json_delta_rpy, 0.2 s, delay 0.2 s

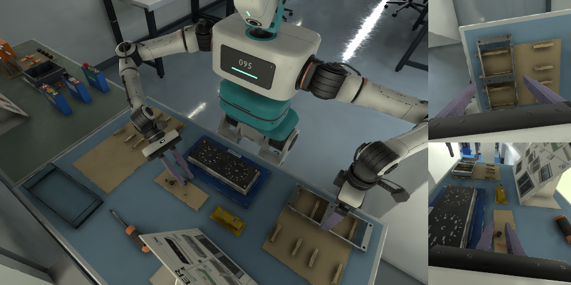R 467 -4 39, 10 79 -61, 99 -13 0, 29. L 280 438 68, 0 0 -100, 100 3 0, 128. Base. Camera 755 340 748, -52 -40 -76, -61 79 1

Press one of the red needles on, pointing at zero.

{"right": {"position": {"x": -1.3, "y": 0.6, "z": 0.9}, "rotation": {"roll": -5.1, "pitch": 1.5, "yaw": -7.8}}}
